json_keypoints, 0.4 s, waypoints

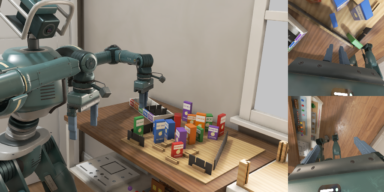R 364 -202 243, 0 0 -100, 0 -100 0, 110. L 342 364 149, 0 0 -100, -10 -99 0, 20. Base. Camera 866 -1038 647, -33 90 -29, 93 36 4
{"right": {"points": [364.2, -201.8, 363.4, 364.3, -136.9, 243.4, 364.2, -266.9, 243.4]}, "left": {"points": [341.9, 363.3, 268.7, 340.3, 343.9, 148.7, 344.3, 383.5, 148.8]}, "base": [0.0, 0.0, 0.000]}

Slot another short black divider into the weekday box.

{"right": {"points": [364.3, -202.0, 363.3, 364.3, -137.0, 243.3, 364.3, -267.0, 243.3]}, "left": {"points": [358.4, 253.6, 274.8, 350.2, 236.2, 154.6, 367.1, 272.3, 154.9]}, "base": [0.0, -0.2, 0.000]}
